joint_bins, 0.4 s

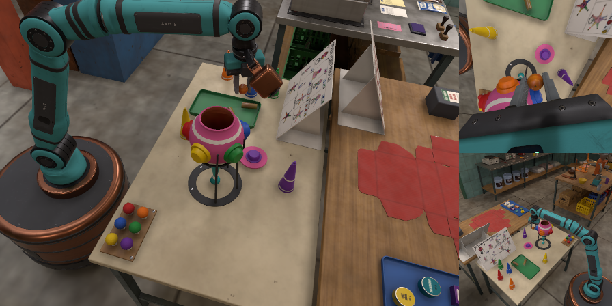R joints 25 16 70 1 91 73, 763 -316 334, 6 -1 -100, 99 -14 6, 29. Base. Camera 441 -1003 928, 25 59 -77, 94 -33 6

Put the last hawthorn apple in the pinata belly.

151 124 123 128 142 107 62 128 128 128
